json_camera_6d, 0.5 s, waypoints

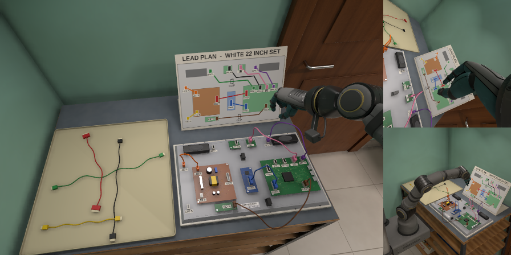R 229 -42 596, 2 38 92, -61 -73 31, 7, tips 12 26 105, 13 53 106, 6 37 62. Base. Camera 1601, 0 -59 -81
{"arm": {"position": [0.229, -0.042, 0.596], "rotation": [-0.791, 0.571, -0.221, -0.612, -0.727, 0.312], "gripper": 0.007, "thumb": [0.012, 0.026, 0.105], "index": [0.013, 0.053, 0.106], "middle": [0.006, 0.037, 0.062]}, "base": [0.000, 0.000, 0.000]}

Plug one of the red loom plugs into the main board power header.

{"arm": {"position": [0.228, -0.042, 0.596], "rotation": [-0.791, 0.572, -0.219, -0.612, -0.726, 0.313], "gripper": 0.006, "thumb": [0.012, 0.026, 0.105], "index": [0.012, 0.053, 0.106], "middle": [0.005, 0.037, 0.062]}, "base": [0.025, 0.125, 0.000]}
